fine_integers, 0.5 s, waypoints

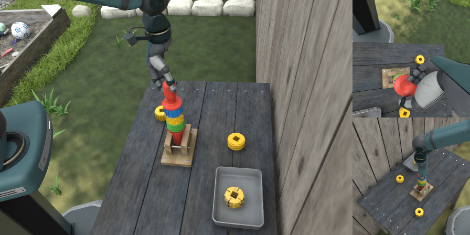R 529 25 1042, 21 -56 -80, -30 74 -60, 39, tips 15 20 124, 21 72 125, 4 74 125. Camera 481 -560 1533, 7 69 -72, 97 -22 -12
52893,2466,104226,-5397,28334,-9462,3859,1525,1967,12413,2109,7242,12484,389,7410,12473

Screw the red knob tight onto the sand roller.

53244,2637,104109,12910,29828,-9975,2364,1783,5190,11481,2009,5348,11985,473,6437,12230
